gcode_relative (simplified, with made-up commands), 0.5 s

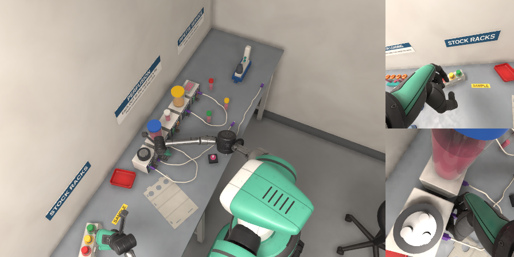R 644 -139 35, 22 47 -86, -8 -87 -49, 0, tips 14 38 105, 18 61 109, 6 45 63, -10 43 56, -22 41 51. L 546 318 264, 16 -33 -93, -91 -42 0, 16, tips 17 -25 106, 17 -69 107, 6 -44 74, -10 -41 66, -21 -39 60. Base. Camera 44 479 1594, 28 -48 -83, -88 -47 -3

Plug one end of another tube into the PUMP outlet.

T1 G91 G1 X-11.5 Y0.5 Z-1.1 A0.0 B0.3 C0.1 S0.0
M100 (base) 0.8 0.0 0.0
